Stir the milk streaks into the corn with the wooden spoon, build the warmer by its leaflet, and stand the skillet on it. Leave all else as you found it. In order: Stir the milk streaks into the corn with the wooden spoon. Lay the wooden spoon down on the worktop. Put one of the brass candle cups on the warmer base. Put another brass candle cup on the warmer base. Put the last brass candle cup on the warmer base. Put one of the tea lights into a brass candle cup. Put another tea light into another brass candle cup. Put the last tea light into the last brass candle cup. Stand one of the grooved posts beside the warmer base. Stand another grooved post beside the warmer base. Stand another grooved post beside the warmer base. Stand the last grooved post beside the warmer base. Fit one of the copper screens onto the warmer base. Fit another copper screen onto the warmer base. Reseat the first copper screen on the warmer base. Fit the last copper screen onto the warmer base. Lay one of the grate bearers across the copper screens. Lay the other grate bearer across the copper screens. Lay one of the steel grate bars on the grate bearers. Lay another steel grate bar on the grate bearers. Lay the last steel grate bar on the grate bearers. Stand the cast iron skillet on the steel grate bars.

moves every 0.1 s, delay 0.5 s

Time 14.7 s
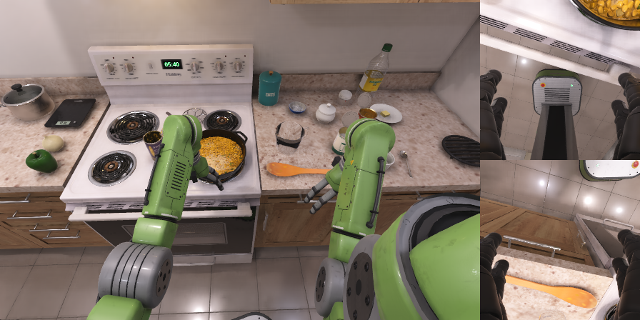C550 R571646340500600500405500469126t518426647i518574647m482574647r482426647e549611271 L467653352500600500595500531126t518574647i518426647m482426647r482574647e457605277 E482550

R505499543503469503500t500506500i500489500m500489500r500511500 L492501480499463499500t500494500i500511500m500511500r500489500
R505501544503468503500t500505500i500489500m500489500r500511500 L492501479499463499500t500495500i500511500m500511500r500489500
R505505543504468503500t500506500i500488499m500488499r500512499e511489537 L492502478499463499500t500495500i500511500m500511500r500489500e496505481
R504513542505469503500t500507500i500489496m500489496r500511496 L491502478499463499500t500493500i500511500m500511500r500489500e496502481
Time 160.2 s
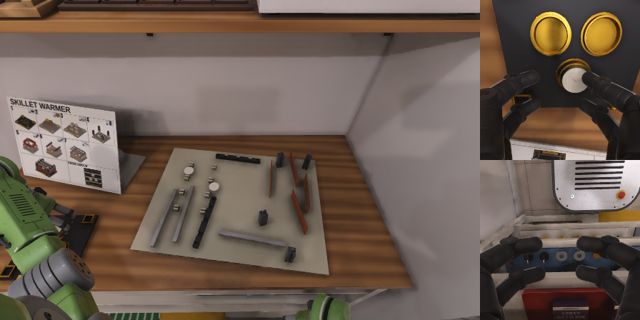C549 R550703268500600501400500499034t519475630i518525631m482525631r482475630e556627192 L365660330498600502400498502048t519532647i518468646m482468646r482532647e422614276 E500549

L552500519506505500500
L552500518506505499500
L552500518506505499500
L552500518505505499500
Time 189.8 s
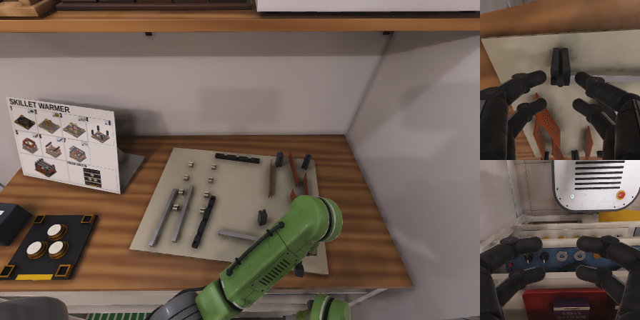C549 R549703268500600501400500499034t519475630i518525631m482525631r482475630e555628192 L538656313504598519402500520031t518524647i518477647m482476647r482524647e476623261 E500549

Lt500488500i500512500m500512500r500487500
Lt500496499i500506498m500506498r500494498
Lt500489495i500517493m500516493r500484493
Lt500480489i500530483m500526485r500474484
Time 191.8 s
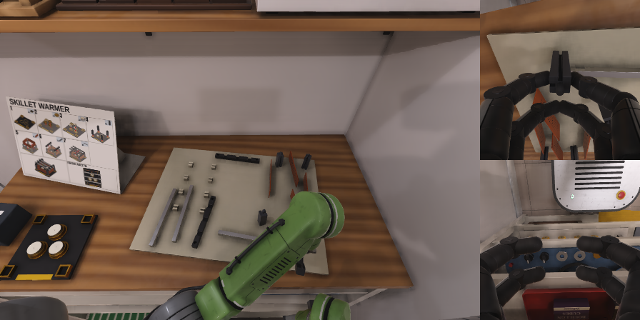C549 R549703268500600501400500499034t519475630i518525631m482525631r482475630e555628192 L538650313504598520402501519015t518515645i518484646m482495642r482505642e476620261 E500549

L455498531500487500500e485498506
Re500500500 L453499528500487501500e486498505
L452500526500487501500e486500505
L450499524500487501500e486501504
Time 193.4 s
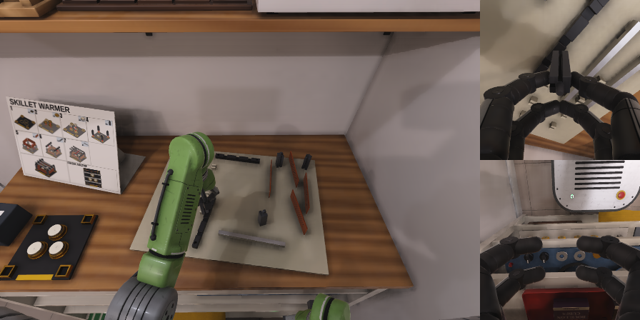C549 R549703268500600501400500499034t519475630i518525631m482525631r482475630e556628192 L465647347491598517411500455015t518515645i518484646m482495642r482505642e456618268 E500549

L445499495500487501500e486499504
L446498493500487501500e486499504
L447498492500488501500e485498503
L447499489500488501500e485497503
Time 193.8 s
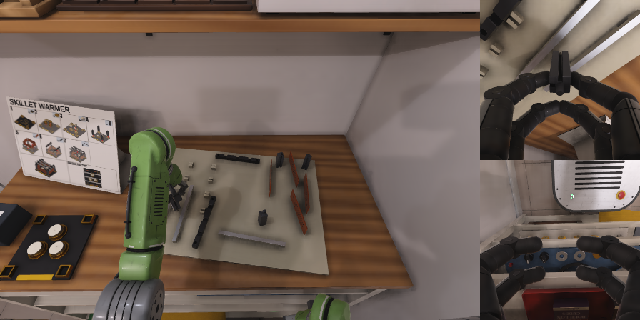C549 R549703268500600501400500499034t519475630i518525631m482525631r482475630e556628192 L441647349488598515422500438015t518515645i518484646m482495642r482505642e451618270 E500549

L447498487500488501500
L448499485500488501500
L449498483500488501500
L450499481500488501500
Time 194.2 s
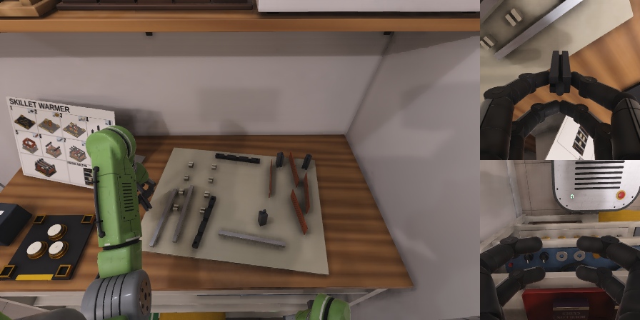C549 R549703268500600501400500499034t519475630i518525631m482525631r482475630e556628192 L417646347485598513435500424015t518515645i518484646m482495642r482505642e444617272 E500549

L450498479500488501500
L451498476500488501500
L452498474500489501500
L454498472500489501500
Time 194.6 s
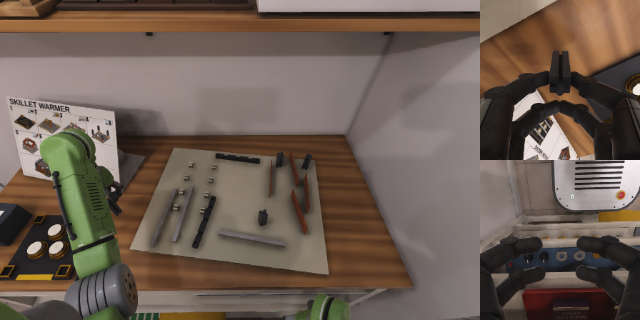C549 R549703268500600501400500499034t519475630i518525631m482525631r482475630e556628192 L394647341483598510450500413015t518515645i518484646m482495642r482505642e437617273 E500549

L455498470500489500500
L456498468500489500500
L458498466500489501500
L460499464500489501500
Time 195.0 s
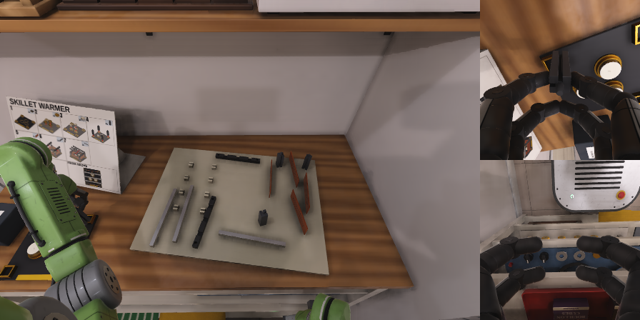C549 R549703268500600501400500499034t519475630i518525631m482525631r482475630e556628192 L372647331481598506466500406015t518515645i518484646m482495642r482505642e428616273 E500549

L461498463500489501500e480494491
L466501464500490501500e482495490
L472505467500492501500e487499490
L483510478500495501500
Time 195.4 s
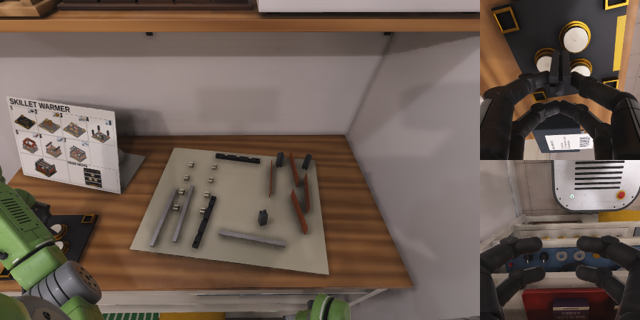C549 R550703268500600501400500499034t519475630i518525631m482525631r482475630e556628192 L352647318481598503482500402015t518515645i518484646m482495642r482505642e419614271 E500549

L493512490
L499507497
hold
hold
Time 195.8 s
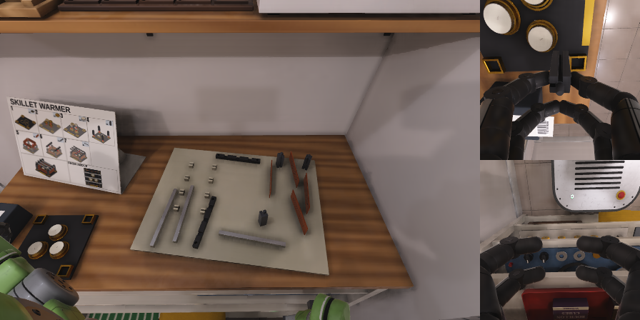C549 R550703268500600501400500499034t519475630i518525631m482525631r482475630e556628192 L336648303480598501498500400015t518515645i518484646m482495642r482505642e411613267 E500549

hold
L501499500
hold
L501500500
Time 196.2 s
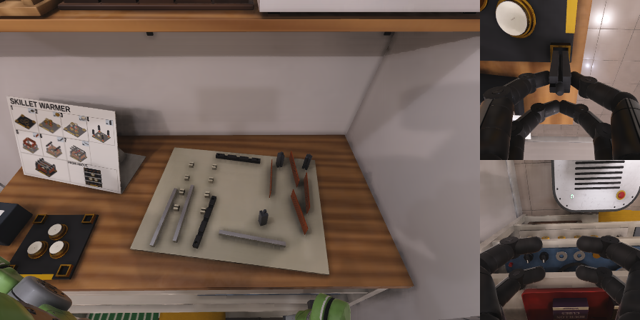C549 R550703268500600501400500499034t519475630i518525631m482525631r482475630e556628192 L332652298480598500501500400015t518515645i518484646m482495642r482505642e411615266 E500549

L502502499499499500500
L502503499
L502503500
L502503500
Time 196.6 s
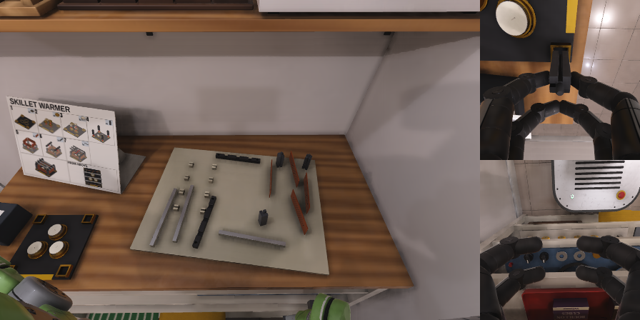C548 R550703268500600501400500499034t519475630i518525631m482525631r482475630e556628192 L332652298480598500501500400015t518515645i518484646m482495642r482505642e411615266 E500549

L501504499
L501505499
L501505499
L502504500
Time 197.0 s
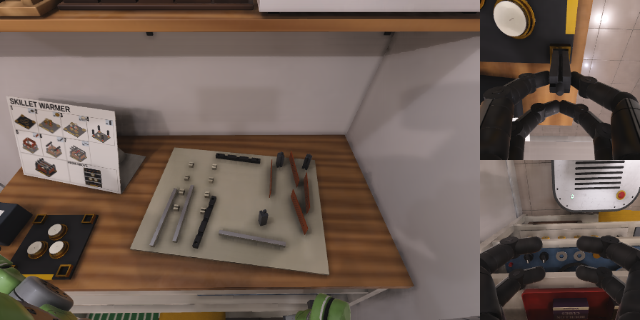C549 R550703268500600501400500499034t519475630i518525631m482525631r482475630e556628192 L332653298480598499502499400015t518515645i518484646m482495642r482505642e411615266 E500549

hold
hold
hold
hold
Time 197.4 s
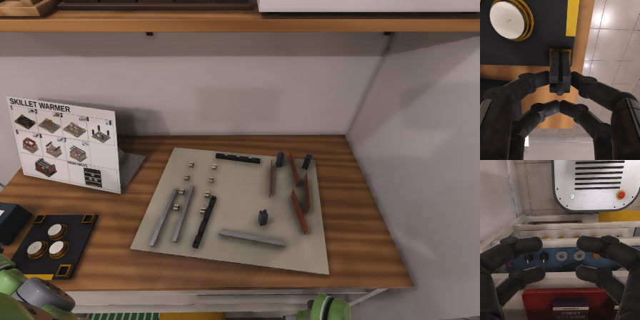C549 R550703268500600501400500499034t519475630i518525631m482525631r482475630e556628192 L332656298480598499502499400015t518515645i518484646m482495642r482505642e411617266 E500549

hold
L502498499
hold
hold
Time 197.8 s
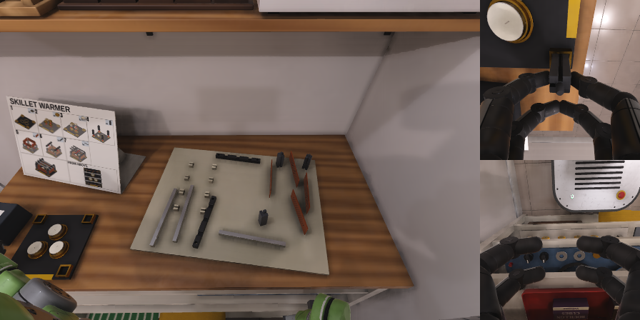C549 R550703268500600501400500499034t519475630i518525631m482525631r482475630e556628192 L332657298480598499502499400015t518515645i518484646m482495642r482505642e411617266 E500549

hold
L502499499t500487495i500520492m500513494r500487494
Lt500501500i500501500m500501500r500499500
Li500499500m500499500r500501500
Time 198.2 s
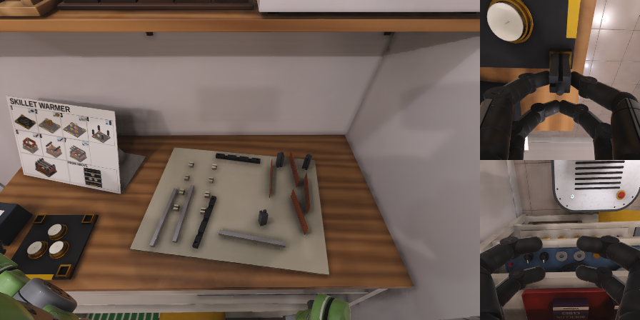C549 R550703268500600501400500499034t519475630i518525631m482525631r482475630e556628192 L333657298480598499502499400015t518515645i518484646m482495642r482505642e412617266 E500549

Lt500501500i500499500m500499500r500501500
Lt500501499i500499499m500499499r500501499
Lt500502500i500498500m500498500r500502500
Lt500506500i500495500m500490502r500510502
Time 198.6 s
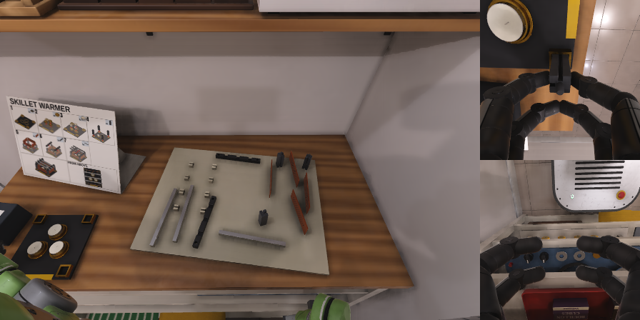C549 R550703268500600501400500499034t519475630i518525631m482525631r482475630e556628192 L333657298479598499502499400016t518516646i518484646m482495642r482505642e412617265 E500549

Lt500505501i500495500m500488503r500512503
L501499500t500502501i500497500m500489503r500511503
Lm500493502r500508502
Lm500496501
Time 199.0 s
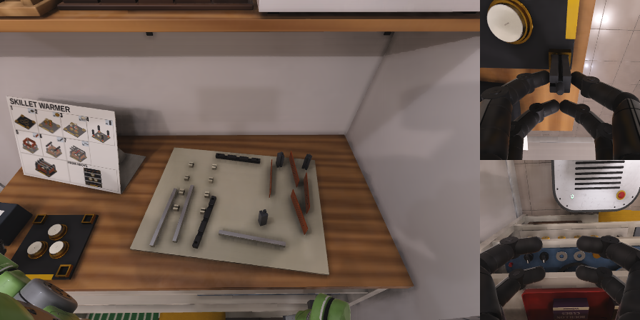C548 R550703268500600501400500499034t519475630i518525631m482525631r482475630e556628192 L333657298480598499502499400021t518518646i518481646m482492643r482507643e412617266 E500549

Lt500501500m500497501
Lt500501500
hold
hold
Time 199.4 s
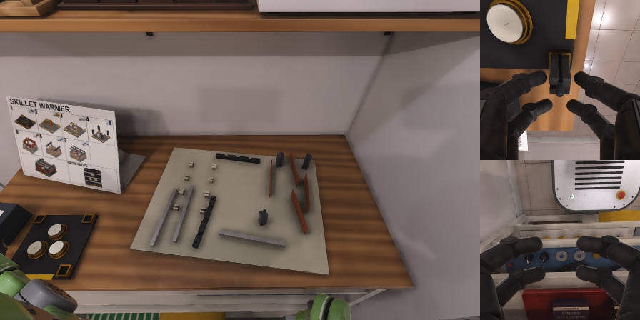C548 R550703268500600501400500499034t519475630i518525631m482525631r482475630e556628192 L333657298480598499502499400030t518523647i518477646m482481645r482519646e412617266 E500549

L501485500
L502472501t500501500i500499500m500499500r500502500
L505467507500503500500
L511470516500507500500m500499500
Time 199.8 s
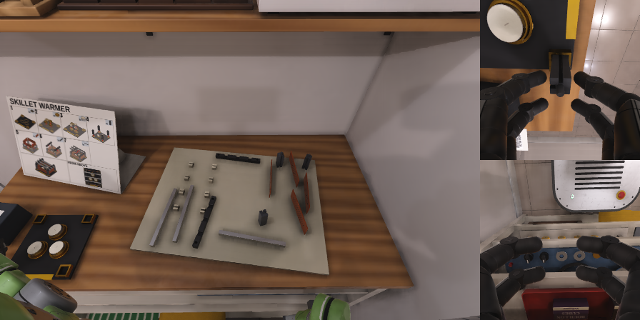C548 R550703268500600501400500499034t519475630i518525631m482525631r482475630e556628192 L333657298480598499502499400030t518523647i518477646m482478647r482522646e412617266 E500549

L519479529499512499500
L526490539498517499500
L531497544498519499500
L534499544498519498500
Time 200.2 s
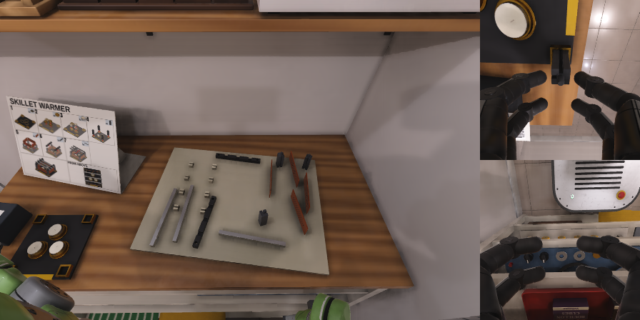C548 R550703268500600501400500499034t519475630i518525631m482525631r482475630e556628192 L333649299480598499501499400031t518524647i518477646m482477647r482523646e411613267 E500549

L536499542499519498500
L538499540499520499500
L540500538499520499500
L542499537499520499500
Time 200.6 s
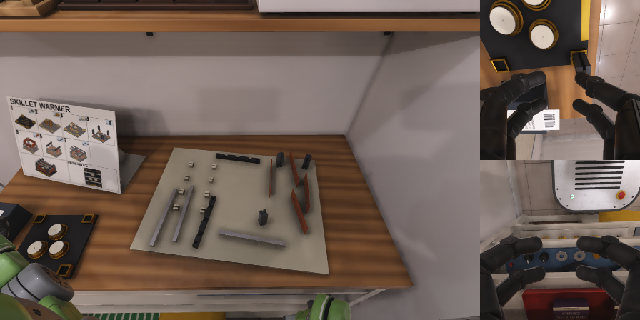C548 R550703268500600501400500500034t519475630i518525631m482525631r482475630e556628192 L342642313480598501481498402032t518524647i518476646m482476647r482524646e414610273 E500549

Re500500499 L543499534499520499500e516494511
L544499532499520498500
L546499530499520498500
L547499528499520499500
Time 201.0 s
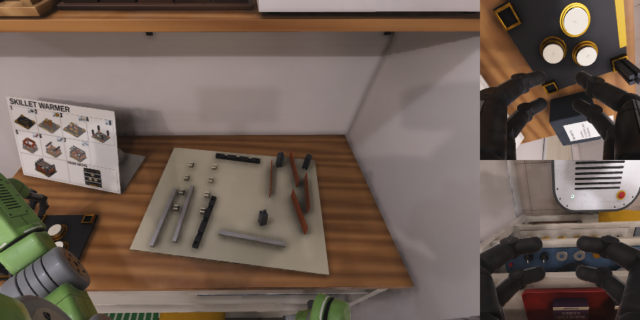C549 R550703268500600501400500499034t519475630i518525631m482525631r482475630e556628192 L357642331483598504453495412032t518524647i518476646m482476647r482524646e420609279 E500549

L549500525498520499500
L550499523498520499500
L551499521499520499500
L552499519499520499500
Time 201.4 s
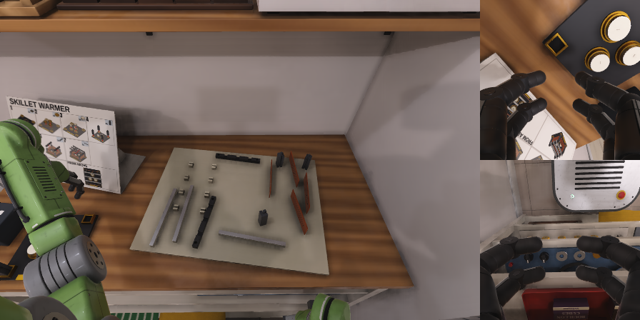C549 R549703268500600501400500499034t519475630i518525631m482525631r482475630e556628192 L376642346486599506429495430032t518524647i518476646m482476647r482524646e427607283 E500549

L552499516499520499500
L553499513499521499500
L554500510499521499500
L555500508498520499500
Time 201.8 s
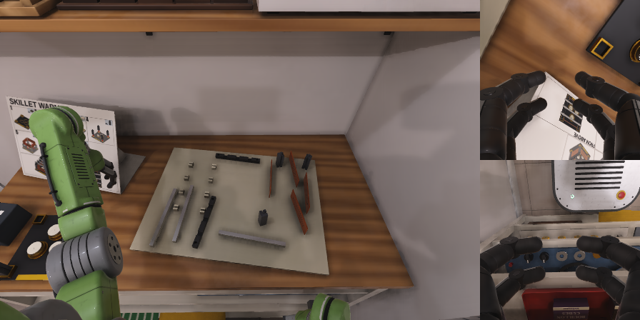C549 R549703268500600501400500499034t519475630i518525631m482525631r482475630e556628192 L397642357489599507411493455032t518524647i518476646m482476647r482524646e435606287 E500549

L555500506498520499500
L555499504499521499500
Re500500499 L555499500499521499500e519494498
L555499497498521499500
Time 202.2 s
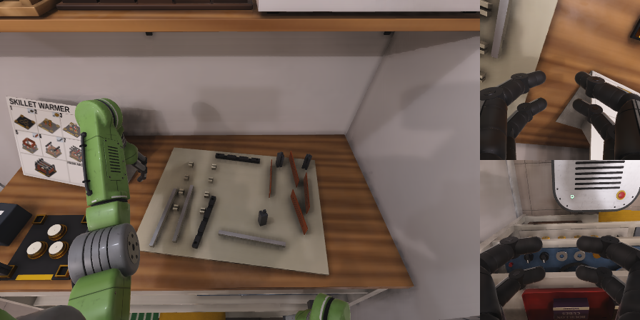C549 R549703268500600501400500499034t519475630i518525631m482525631r482475630e556628192 L420642364492599508401493484032t518524647i518476646m482476647r482524646e443606289 E500549

L554499495498520499500
L554499493499521499500
L554500489499521500500
L553500487498521500500
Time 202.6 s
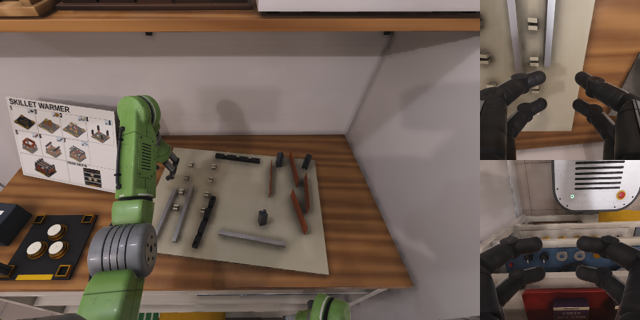C549 R549703268500600501400500499034t519475630i518525631m482525631r482475630e556628192 L444642367495600507401494515032t518524647i518476646m482476647r482524646e452604289 E500549

L552500484498521499500
L552499482499521499500
L551500479498521499500
L550500477498521500500
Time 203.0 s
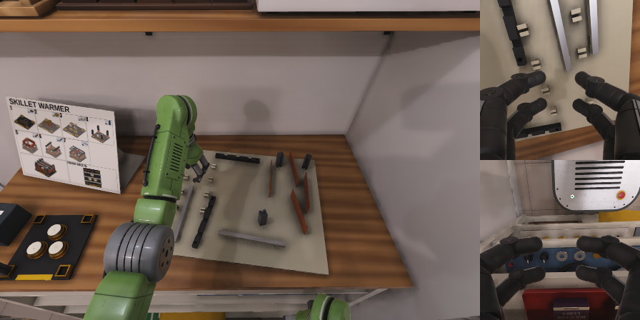C549 R549703268500600501400500499034t519475630i518525631m482525631r482475630e556628192 L468642365497600506411495545032t518524647i518476646m482476647r482524646e460603288 E500549

L549500474498521500500
L547500472498521499500
L544501471498521499500
L540503471499519499500
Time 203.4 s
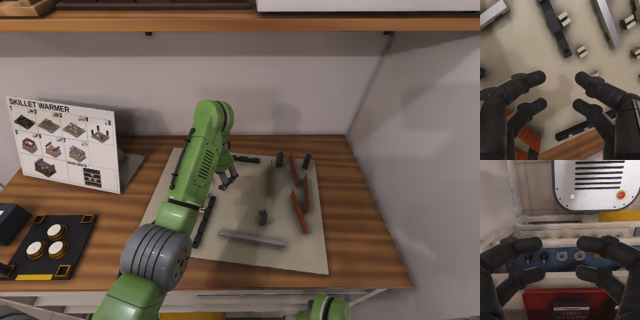C549 R549703268500600501400500499034t519475630i518525631m482525631r482475630e556628192 L491643358498600504430496571032t518524647i518476646m482476647r482524646e468602285 E500549

L530508476499515499500e509501490
L518510483499510500500
L507507492
hold
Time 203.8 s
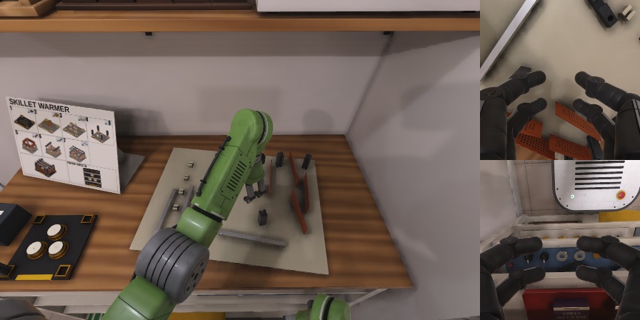C549 R549703268500600501400500499034t519475630i518525631m482525631r482475630e555628192 L512643347499600502456498590032t518524647i518476646m482476647r482524646e475601282 E500549

L499500500500500499500
L499499500
L499501500
L500510501500497500500
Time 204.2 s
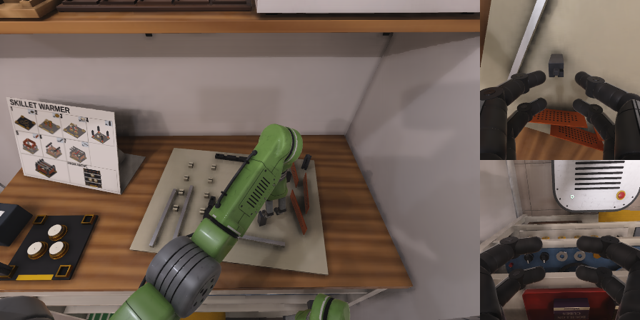C548 R549704268500600501400500499034t519475630i518525631m482525631r482475630e555628192 L523647338499600500474499597032t518524647i518476646m482476647r482524646e478602279 E500549

L500521502500494500500
L500525501
L499523500
L499514499
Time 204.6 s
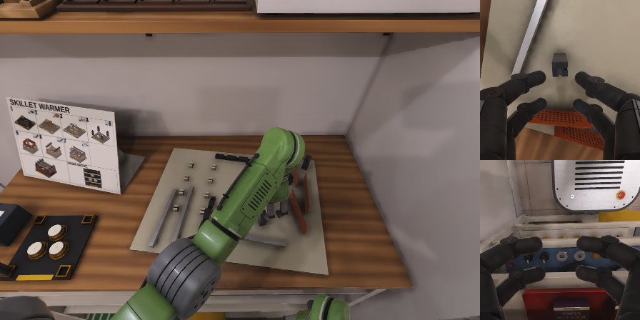C549 R549704268500600501400500499034t519475630i518525631m482525631r482475630e556628192 L524647338499600500475499597032t518524647i518476646m482476647r482524646e478602278 E500549

L499506499
hold
hold
hold
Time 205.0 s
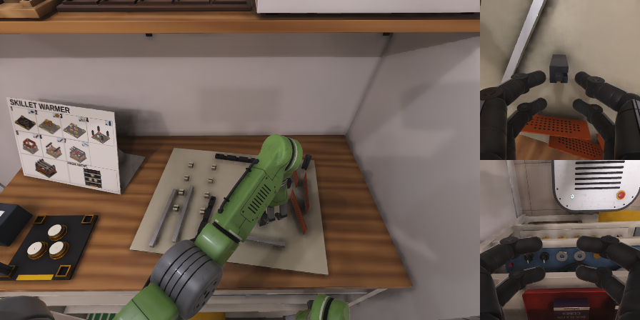C549 R549704268500600501400500499034t519475630i518525631m482525631r482475630e555628192 L524656339499600500470500595032t518524647i518476646m482476647r482524646e478608279 E500549

Lt500494500i500505500m500506500r500495500
Lt500488500i500510500m500511500r500489500
Lt500488500i500511500m500512500r500489500
Lt500494500i500503500m500506500r500495500
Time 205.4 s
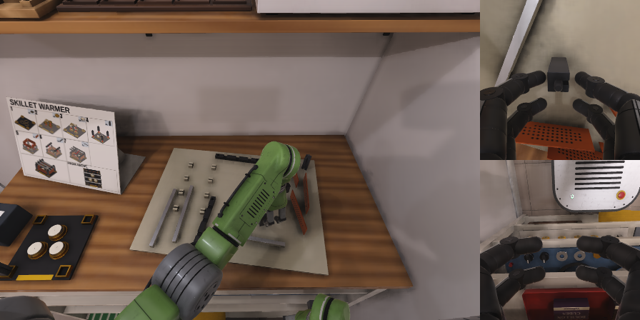C549 R549704268500600501400500499034t519475630i518525631m482525631r482475630e555628192 L524659339499600500470500595032t518524647i518476646m482476647r482524646e478609279 E500549

Lt500501499i500498499m500504499r500495500
Lt500488495i500516494m500513494r500488495
Lt500478490i500530486m500526486r500475487
Lt500471485i500540478m500533479r500468479
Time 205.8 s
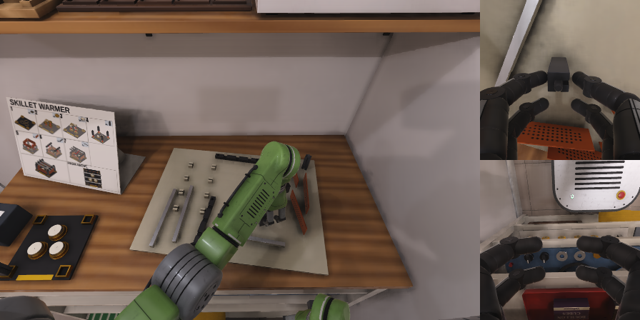C549 R549704268500600501400500499034t519475630i518525631m482525631r482475630e555628192 L524659339499600500470499595019t518516647i518481647m482483647r482518647e478609278 E500549

Lt500473485m500527482r500473482
Lr500473483
L499497499
L499492499m500526483
